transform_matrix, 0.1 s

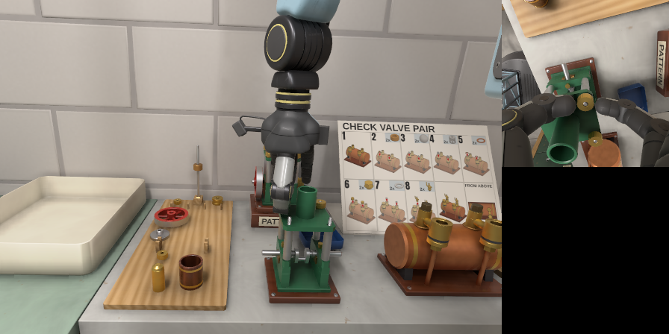R 455 408 146, 0 0 -100, 100 8 0, 23, tips 0 -24 158, 30 124 157, 0 22 160, -30 125 156. Base. Camera -62 310 376, 91 29 -29, 32 -95 4
matrix: -0.082 0.997 0.001 0.455 0.997 0.082 0.001 0.408 0.001 0.002 -1.000 0.146; gripper: 0.023; thumb: 0.000 -0.024 0.158; index: 0.030 0.124 0.157; middle: 0.000 0.022 0.160; ring: -0.030 0.125 0.156
base: 0.000 0.000 0.000

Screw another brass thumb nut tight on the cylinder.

matrix: -0.089 0.996 0.002 0.455 0.996 0.089 0.002 0.408 0.001 0.002 -1.000 0.147; gripper: 0.024; thumb: 0.000 -0.024 0.157; middle: 0.000 0.023 0.160; ring: -0.030 0.124 0.157
